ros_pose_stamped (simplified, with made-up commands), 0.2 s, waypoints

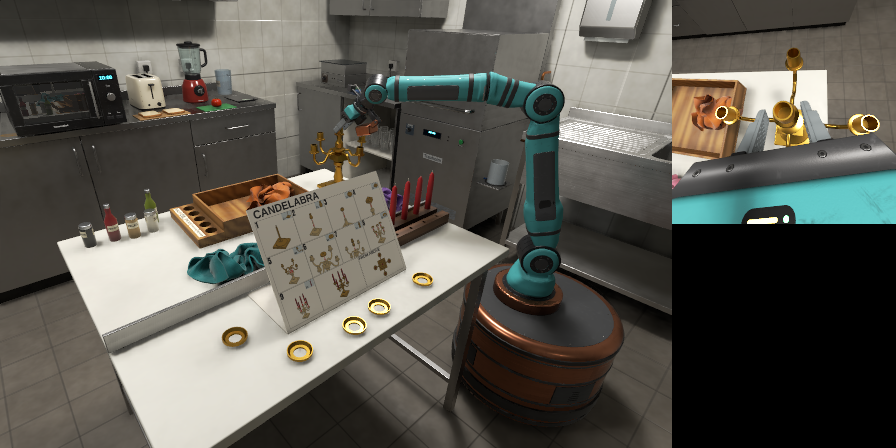R 839 272 262, 68 1 -73, 2 -100 0, 46. Base. Camera -71 1541 663, 52 -71 -47, -80 -60 2
pose: {position: {x: 0.8389, y: 0.2720, z: 0.2621}, orientation: {x: -0.931, y: -0.010, z: -0.365, w: 0.001}}
gripper: {position: 0.0455}
base: {forward: 0.0000, left: 0.0000, turn_left: 0.000}

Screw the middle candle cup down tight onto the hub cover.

pose: {position: {x: 0.8271, y: 0.2718, z: 0.2812}, orientation: {x: -0.950, y: -0.010, z: -0.311, w: 0.001}}
base: {forward: 0.0002, left: -0.0001, turn_left: 0.000}
